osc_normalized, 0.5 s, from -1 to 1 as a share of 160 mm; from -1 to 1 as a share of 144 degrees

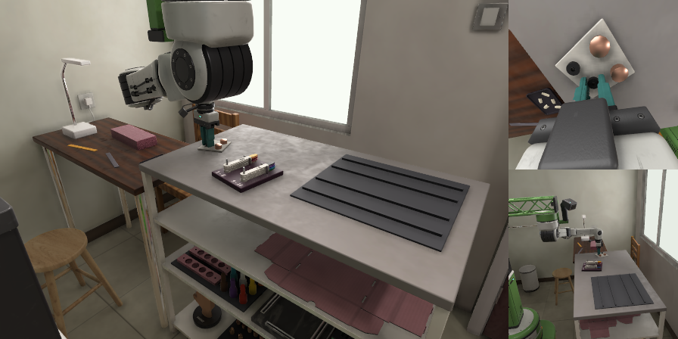R 729 446 872, 0 0 -100, -15 -99 0, 20. Base. Camera -81 -412 1321, 71 56 -44, 61 -79 -1

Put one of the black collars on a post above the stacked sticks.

[-0.079, -0.135, 0.341, 0.000, 0.000, -0.002, 0.68, 0.000, 0.000, 0.000]
